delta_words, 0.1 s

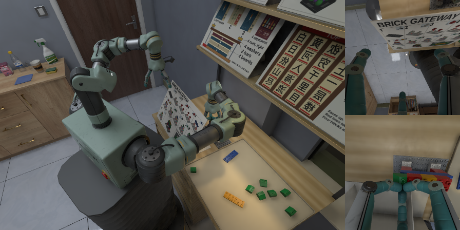R 176 835 804, 1 100 6, -1 6 -100, 4, tips 0 -10 132, 9 5 131, -9 5 131. L -125 608 912, 0 100 0, 76 0 -65, 142, tips 0 82 147, 71 -41 147, -71 -41 147. Base. Camera 944, -5 70 71, 100 8 0

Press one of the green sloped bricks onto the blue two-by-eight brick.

R down 2 tipaway 0 close 4t500502499i494498496m505497496 L right 0 B500500500
